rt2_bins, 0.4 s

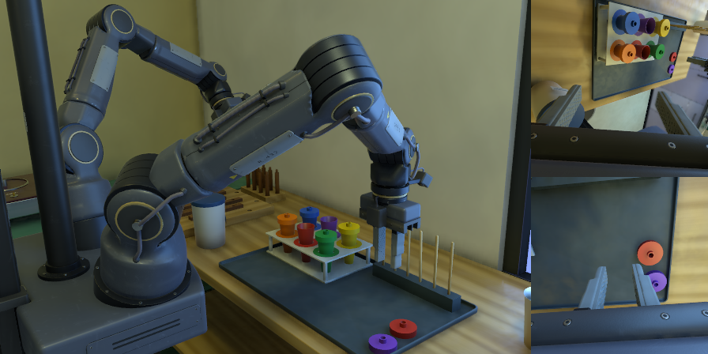R 497 -296 929, 0 0 -100, 0 -100 0, 30. L 519 230 1059, 1 -65 -76, 0 -76 65, 91. Base. Camera -244 -947 1380, 55 78 -28, 81 -58 -4

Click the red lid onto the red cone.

0 115 85 88 128 128 128 185 128 128 128 128 128 128 44 128 128 128
